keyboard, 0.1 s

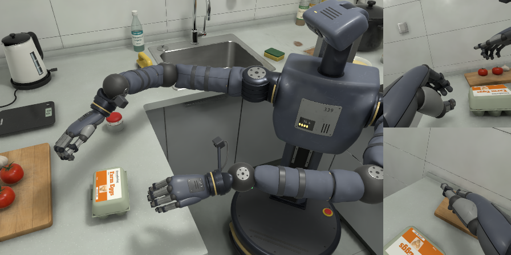R -300 602 594, -2 91 -41, -86 -23 -46, 0, tips 65 96 79, 23 80 105, 5 84 111, -13 79 106, -31 69 91. L -92 630 498, -75 64 16, 63 60 49, 14, tips 15 -32 124, 21 -62 125, 4 -62 125, -12 -62 122, -28 -64 109. Camera 1544, 0 63 77, 100 0 0

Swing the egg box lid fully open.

R> f9 L> f9 x1
